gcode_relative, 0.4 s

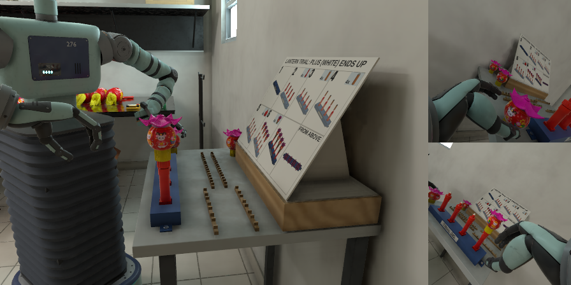R 622 -247 958, -2 45 -89, 47 79 39, 30, tips 13 18 105, 18 60 105, 4 61 105. L 338 243 839, 71 -66 -24, -68 -73 0, 68, tips 13 1 105, 18 -79 105, 3 -79 105. Base. Camera 1096 -493 1107, -58 76 -28, 79 61 0

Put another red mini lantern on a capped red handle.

T1 G91 G1 X0.0 Y0.0 Z0.0 A0.0 B0.0 C0.0 S30.3
T2 G91 G1 X9.9 Y-9.0 Z-2.8 A0.0 B0.0 C0.0 S68.1
